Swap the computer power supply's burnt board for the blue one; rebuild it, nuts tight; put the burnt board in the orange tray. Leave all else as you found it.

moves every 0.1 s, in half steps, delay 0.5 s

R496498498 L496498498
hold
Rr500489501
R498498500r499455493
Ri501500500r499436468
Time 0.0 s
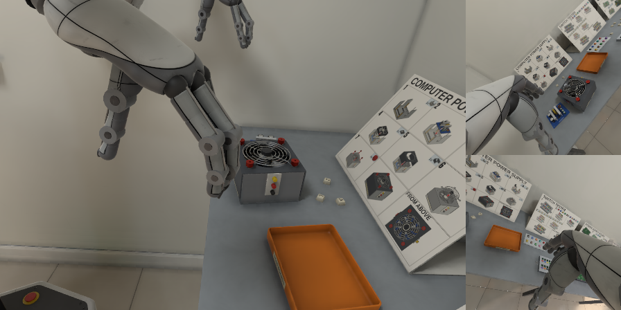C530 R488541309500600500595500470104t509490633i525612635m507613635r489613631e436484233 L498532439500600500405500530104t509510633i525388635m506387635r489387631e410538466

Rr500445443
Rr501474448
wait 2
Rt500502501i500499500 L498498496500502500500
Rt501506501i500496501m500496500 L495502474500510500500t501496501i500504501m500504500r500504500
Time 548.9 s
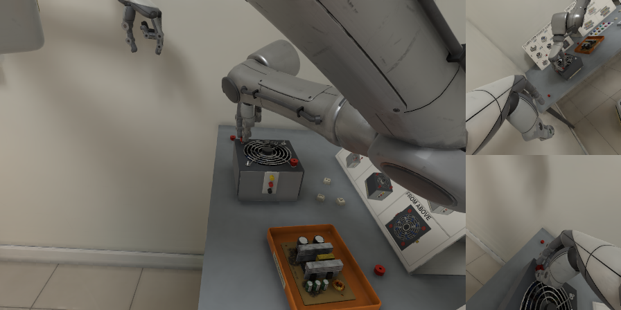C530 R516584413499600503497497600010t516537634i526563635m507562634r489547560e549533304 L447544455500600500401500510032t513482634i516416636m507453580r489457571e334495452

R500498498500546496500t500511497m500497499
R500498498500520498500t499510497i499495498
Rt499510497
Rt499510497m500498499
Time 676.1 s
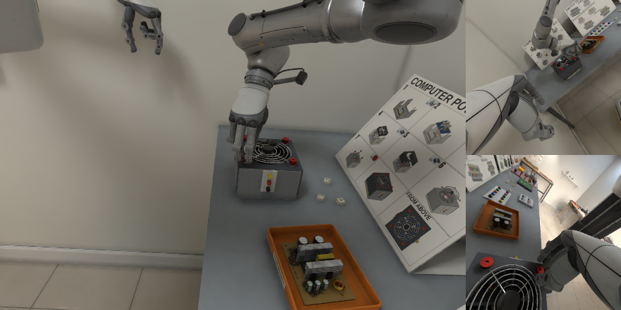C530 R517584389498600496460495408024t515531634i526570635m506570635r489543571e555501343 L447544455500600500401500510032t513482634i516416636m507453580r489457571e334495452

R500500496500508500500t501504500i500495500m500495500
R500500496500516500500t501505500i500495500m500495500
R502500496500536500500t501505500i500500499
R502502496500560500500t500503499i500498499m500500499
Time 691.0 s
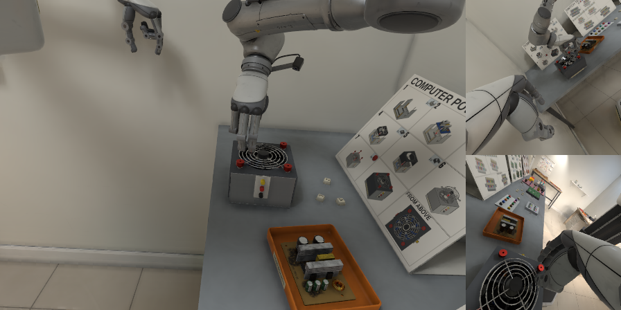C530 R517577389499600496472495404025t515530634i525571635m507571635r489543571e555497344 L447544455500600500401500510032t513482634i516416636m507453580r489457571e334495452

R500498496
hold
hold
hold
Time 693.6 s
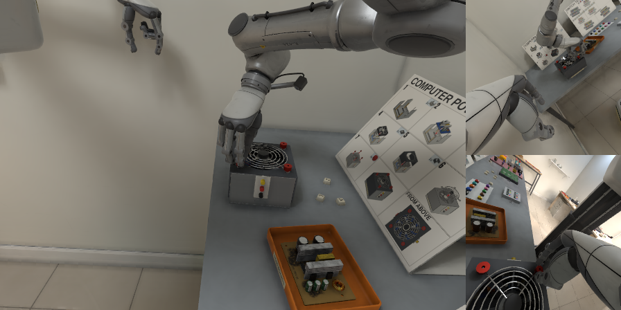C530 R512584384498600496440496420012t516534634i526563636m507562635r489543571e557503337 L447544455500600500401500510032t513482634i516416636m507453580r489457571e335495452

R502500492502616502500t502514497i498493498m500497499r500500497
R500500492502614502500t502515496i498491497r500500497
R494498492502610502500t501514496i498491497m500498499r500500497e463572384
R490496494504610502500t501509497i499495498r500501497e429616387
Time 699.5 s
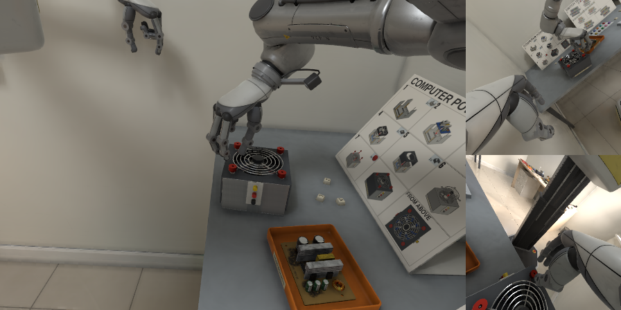C530 R508577378496600498423496437025t515530634i525571636m507571635r489543571e562503323 L447544455500600500401500510032t513482634i516416636m507453580r489457571e335495452

R500534496
R500530496
R500516498
hold
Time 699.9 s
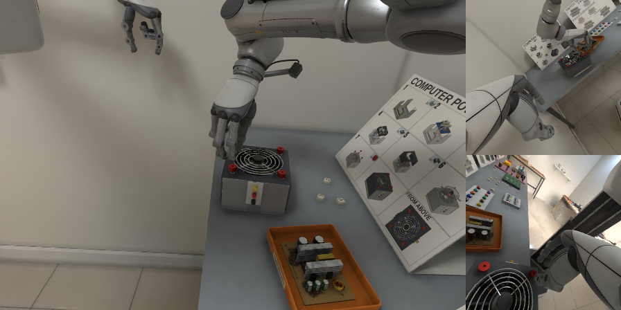C530 R508577379498600496454496412025t515530634i525571636m507571635r489543571e559501333 L447544455500600500401500510032t513482634i516416636m507453580r489457571e334495452

hold
R500500498
Rt500502500i500497499m500499500
R500502498500502500500t501505500i500494499m500495500
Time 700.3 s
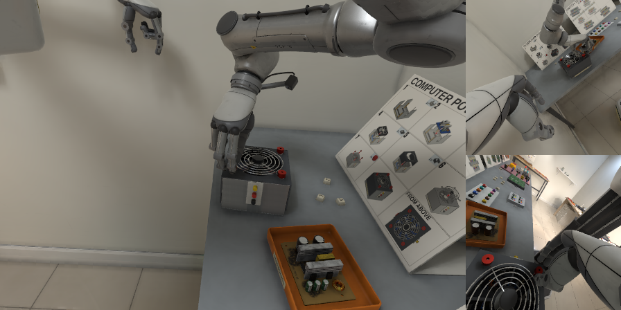C530 R508584378498600495455495411025t515530634i525571636m507571635r489543571e557505335 L447544455500600500401500510032t513482634i516416636m507453580r489457571e334495452

R500502500500504500500i500494500
R500502500502506500500t501504500m500495500
R500502498502506500500t501504500i500496500m500495500
R500502496500510502500t501504500i500499500m500495500
R500502496500514502500t501505500m500496500
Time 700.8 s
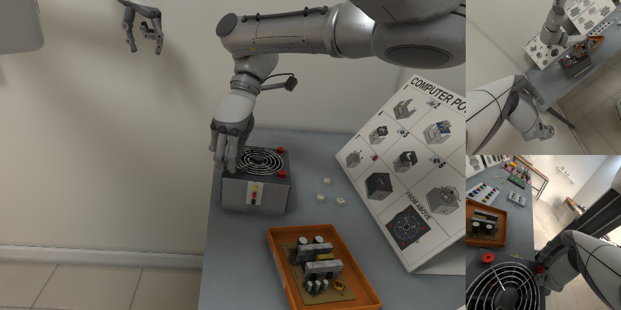C530 R508584379498600496455495411021t516532634i525568635m507570635r489543571e557506335 L447544455500600500401500510032t513482634i516416636m507453580r489457571e334495452

R500502496500524500500t501506500m500499500
R500502496500536500500t500505499i499496499m500498499r500500499
R500504494500552500500t501509497i499494498m500496498r500500497
R500504494500562502500t501511496i499492498m500495498
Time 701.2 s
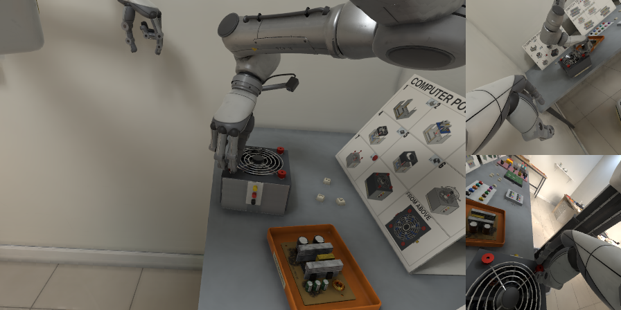C530 R508584379498600497451496413014t516534634i526565636m507564635r489543571e557506334 L447544455500600500401500510032t513482634i516416636m507453580r489457571e334495452

R502502494500566502500t501510496i499493498m500497498r500500497e516504441
R502502496500568502500t501510497m500497499r500500497
R500502496500568502500t501512497i499494498r500500497
R500502494500568502500t501511497r500500497
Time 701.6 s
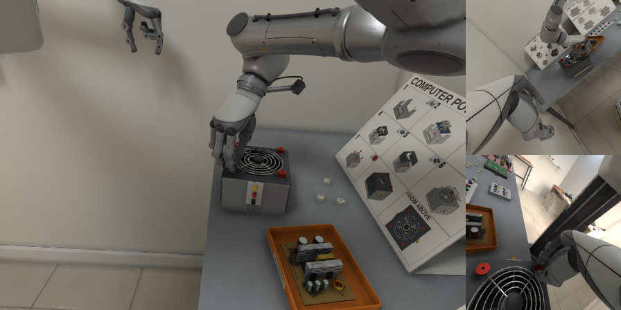C530 R508584379498600497435496424011t516537635i526565636m507562635r489544571e558506330 L447544455500600500401500510032t513482634i516416636m507453580r489457571e334496452

R500502494502568500500t501512497r500500497
R498502496502568500500t501512496r500501497
R498502496502568502500t501512496i498494498r500501497e505502430
R498502496502568502500t501512496
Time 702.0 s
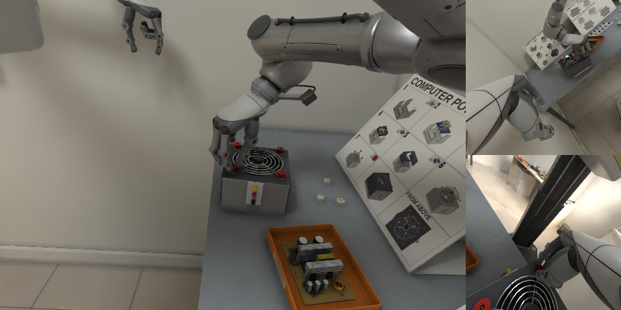C530 R508584379496600498407496463008t516537634i526563636m507560634r489544567e562507319 L447544455500600500401500510032t513482634i516416636m507453580r489457571e334495452

R498502496502568500500t501512496r500501498
R498502496502568500500t501512497
R496502496502568502500t501512497r500501499
R496502496502568502500t501511497r499501499
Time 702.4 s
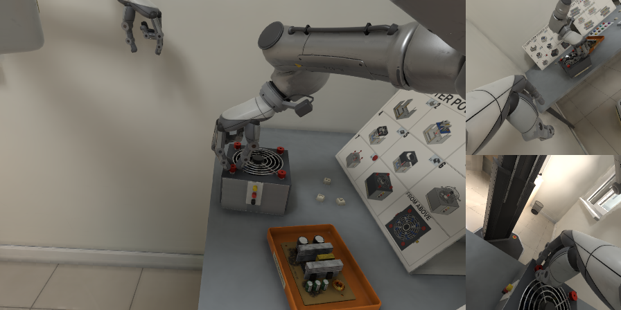C530 R508584379496600500401496510008t516537634i526563635m507560634r489544563e564508304 L447544455500600500401500510032t513482634i516416636m507453580r489457571e334495452

R496502496502568500500t501512496
R496502498502566500500t501512496
R496502498502556500500t501512496
R498502498502540500500t501512496
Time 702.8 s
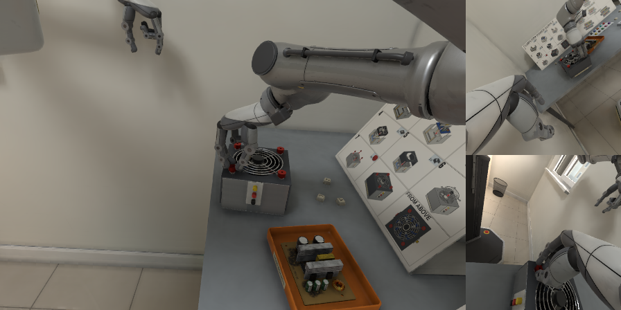C530 R509584379497600502417496555008t516537634i526563635m507559634r489545561e563510290 L447544455500600500401500510032t513482634i516416636m507453580r489457571e335496452

R498502498500522498500t501512496
Rt501510497m500499499
R498502498500502500500t500509498i499495499m500499500
R498502498t500507498i499496499m499500500r501500502
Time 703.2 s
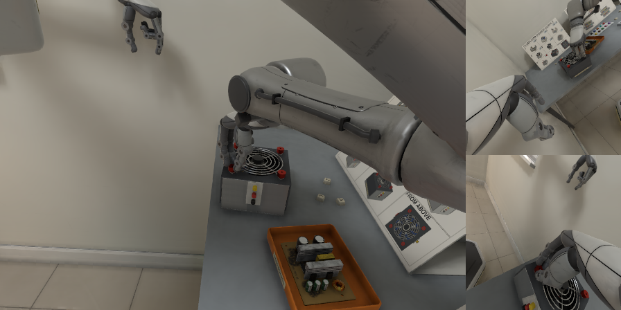C530 R509584379497600504451496587008t516537634i526562635m507560635r488546560e554523276 L447544455500600500401500510032t513482634i516416636m507453580r489457571e335496452

R498502498500498500500t500505499i499497499m500500501
R498498500500484500500t500502499i500499499m500500499r500500501
R498494500500466500500t500500499i500500499r499500499
R498496500500444500500i500501500m500501500e558430548
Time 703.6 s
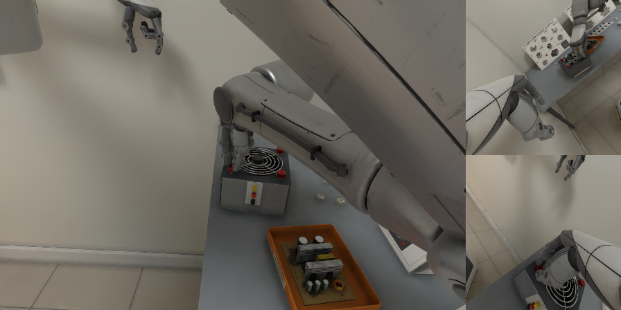C530 R509584379498600504463496593008t516537634i526563635m507560634r488546560e548530271 L447544455500600500401500510032t513482634i516416636m507453580r489457571e335496452

R500496498500426500500t500500499m500501500
R502498498500412500500t500499500i500502500m500502500
R502498500500402500500t500497500i500503500m500504500e550420612
R500496500498398502500t499494501i500507500m500510501r501499503
R498494498496396502500t499496500i500506500m500511501r501499506
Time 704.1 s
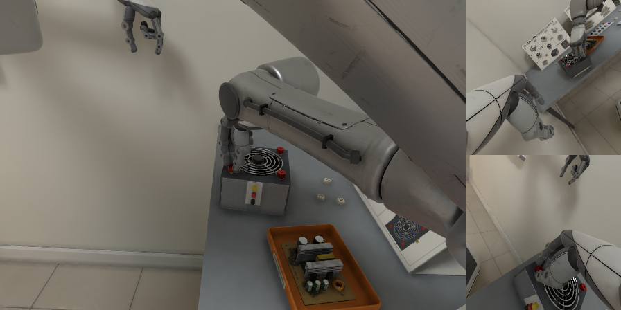C530 R508584379498600504453496588010t516536634i526563635m507560634r489546561e552525274 L447544455500600500401500510032t513482634i516416636m507453580r489457571e335496452

R496494498498396502500i500504500m500506501
R496496500498396502500i500501500r500499506
R498498500496396500500r500499505
R498498500496396498500r500499504
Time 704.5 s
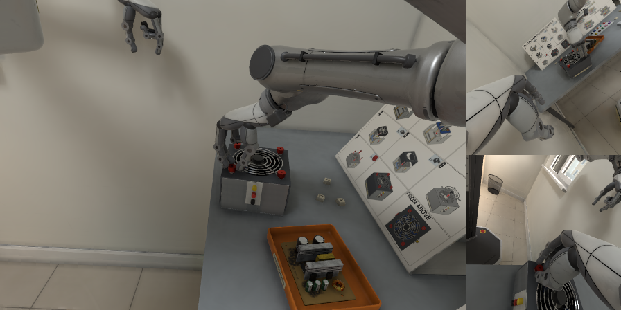C530 R509584379498600503411496546013t516535634i526566635m507562634r488546561e564508291 L447544455500600500401500510032t513482634i516416636m507453580r489457571e335496452

R498498498498396498500t500500501
R498498498498402498500e468490593
R500498498498436498500
hold
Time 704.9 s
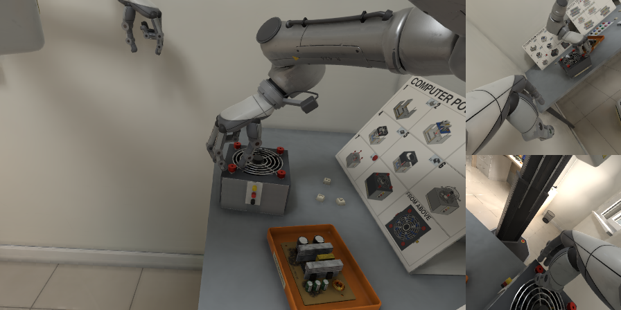C530 R508584379495600500404496474025t515531634i526571635m507571635r489545567e564505313 L447544455500600500401500510032t513482634i516416636m507453580r489457571e335495452

Rr500500501
hold
Rt500503500i500499500m500498500
R498502498t501506500i500496500m500495500
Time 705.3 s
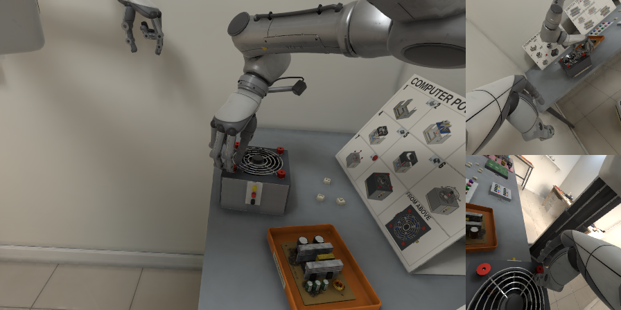C530 R508584379497600497445496416025t515530634i526571635m507571635r489544571e559504333 L447544455500600500401500510032t513482634i516416636m507453580r489457571e334495452

R498506498500504500500m500495500
R500504496500506500500t501506500i500495500m500495500
R500504496500506500500t501505500i500495500m500495500
R500504494500508500500i500495500m500495500
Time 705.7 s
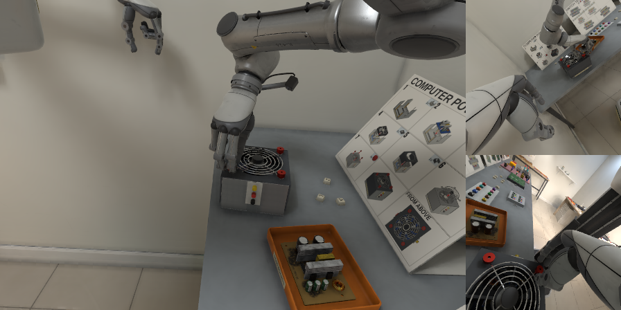C530 R508584379498600496455495411024t515531635i526571635m507571635r489544571e557503336 L447544455500600500401500510032t513482634i516416636m507453580r489457571e335495452

R500504494500514500500t500503499i500497500m500499500
R500504494500526500500t501507498i499499499m500498499r500500499
R502504496498538502500t501510497i499498499m500498498r500500497
R502504494498550502500t501509497m500497498
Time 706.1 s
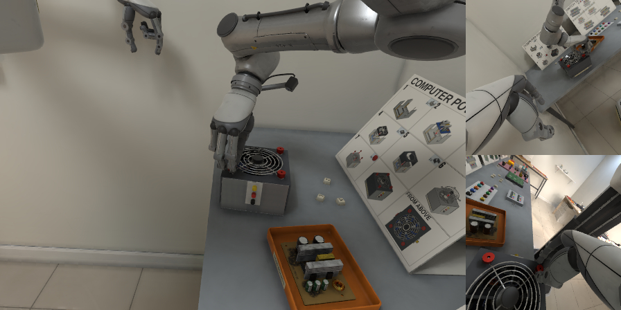C530 R508584379498600496453496412015t516535635i526567635m507566635r489544572e557503336 L447544455500600500401500510032t513482634i516416636m507453580r489457571e334495452

R502504494500562502500t501509498i499496499m500497499r500500497
R500502494500566500500t500508498r500500497
R500502494500568500500t500508498r500500497
R500502494502568502500t501509497r500500497e515502433
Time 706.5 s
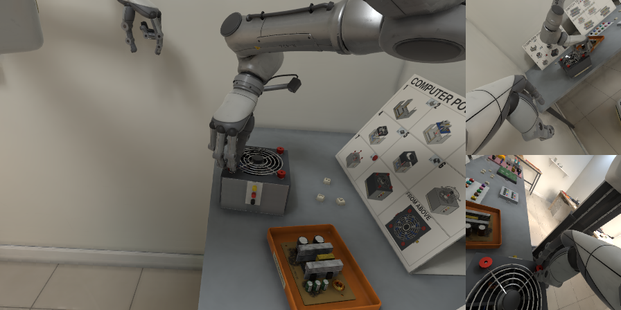C530 R508584379498600497444496417011t516536635i526564636m507563636r489544571e558504333 L447544455500600500401500510032t513482634i516416636m507453580r489457571e335495452

R500502494502568502500t500510497r500501497
R500502496502568500500t501511497i500496499m500498499
R498502494500568500500t500511497r500501498
R498502494502568502500t500511497r500501498
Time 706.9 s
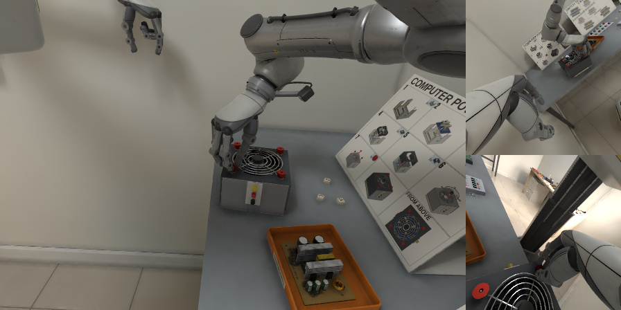C530 R508584379497600497416496447009t516538635i525564635m507562635r489544568e562505323 L447544455500600500401500510032t513482634i516416636m507453580r489457571e334495452

R498502496502568502500t500512496i499496498
R498502496502568500500t500512496
R498502496502568500500t500512496i499495498r500501499
R496502496502568500500t500511497m500497499
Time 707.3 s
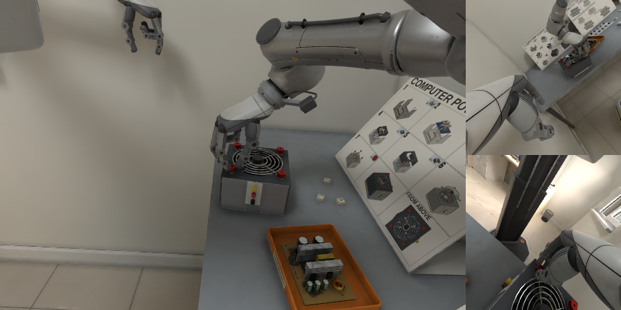C530 R508584379496600499400496492009t516538634i525564635m507561635r489545564e564505309 L447544455500600500401500510032t513482634i516416636m507453580r489457571e334495452

R496502498502568500500t500511497
R496502498502568500500t500511497
R496502498502566500500t500511497i499496499m500498500
R498502498502556500500t500512496
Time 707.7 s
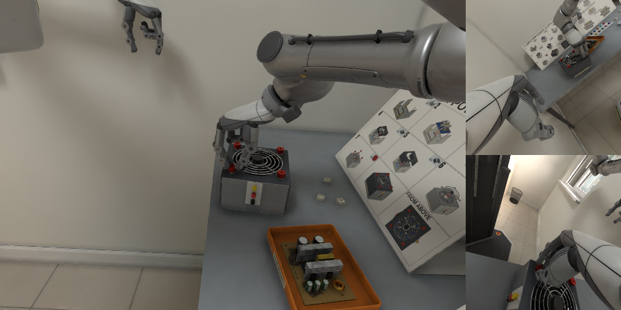C530 R509584379496600501408496540008t517538634i526563635m507561634r489546562e564507294 L447544455500600500401500510032t513482634i516416636m507453580r489457571e334495452

R498502498502540500500t500512496
R498502500502522498500t500510497i499497499m500499499
R498502500t499508498r500499501
Rt499508498r500499502
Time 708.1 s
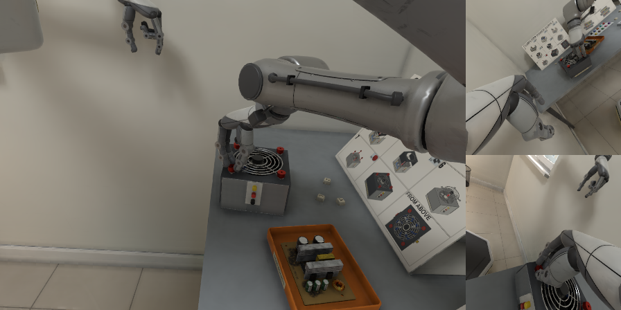C530 R509584379497600502437497578008t516538635i526562635m507561634r489547561e558517280 L447544455500600500401500510032t513482634i516416636m507453580r489457571e335495452

Rt500508498i499497499
R498502500500498500500t500507498i499498499m499500500
R498498500500484500500t500503499i500499500m500500501r500500499
R498494500500468500500t500500499i500501500m500501500
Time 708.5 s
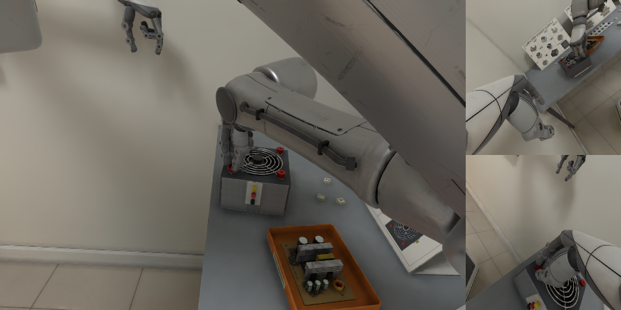C530 R509584379498600504463496593008t516538634i526563635m507561635r489547561e549528272 L447544455500600500401500510032t513482634i516416636m507453580r489457571e335495452

R498496500500446500500t500499500
R500498500500426500500i500502500m500502500
R502498498500410502500e566398601
R502496498498402502500t500498500i500504500m500504500
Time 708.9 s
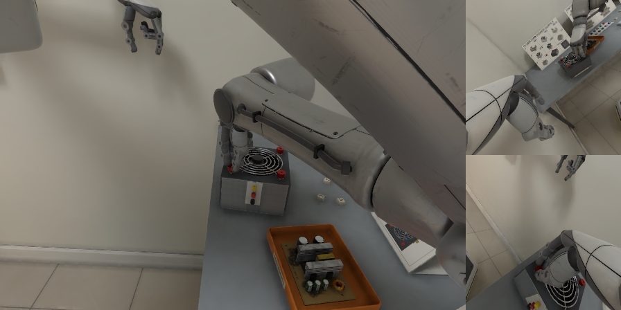C530 R508584379498600504463496593009t516537635i526563635m507561634r489546563e549528272 L447544455500600500401500510032t513482634i516416636m507453580r489457571e335495452

R500494500498398502500t499494499i500507500m500508500r500499503
R498494500498394502500t499495499m500509500r500499505
R498494500498394502500i500503501m500506501r500499506
R498494500498396500500m500502500r500499506
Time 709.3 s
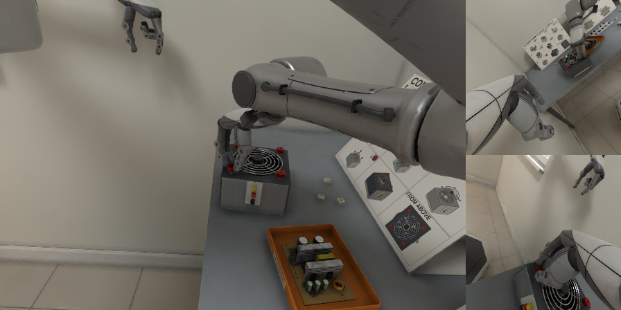C530 R508584379498600503432496574012t516535635i526564635m507562634r489546562e560515282 L447544455500600500401500510032t513482634i516416636m507453580r489457571e335495452

R498496498498396500500m500499500
R498498498498396500500m500499500r500499503
R498498498496394498500
R498498500498402498500
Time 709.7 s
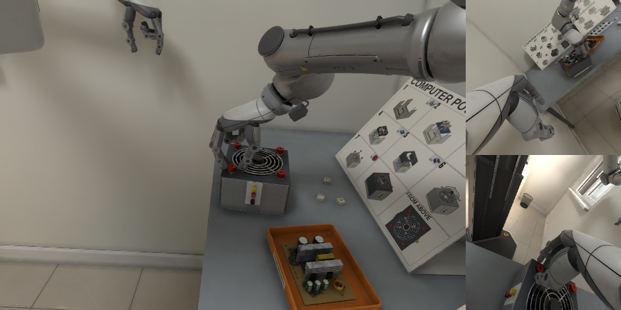C530 R509584379496600501401496511023t515531634i526571635m507569635r489545565e566502304 L447544455500600500401500510032t513482634i516416636m507453580r489457571e335495452

R500498500498438498500
R500500498498476498500
R502500496
hold
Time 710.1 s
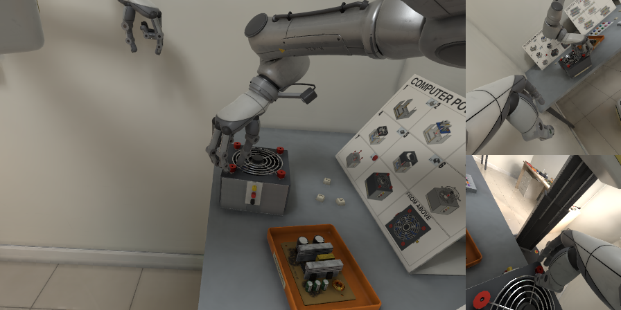C530 R508584379496600499420496441025t515530634i526571636m507571635r489544571e562502325 L447544455500600500401500510032t513482634i516416636m507453580r489457571e335495452

hold
hold
R498502498t500502500i500495499m500497500
R500504496500504500500t500503500i500494499m500495500e500498502
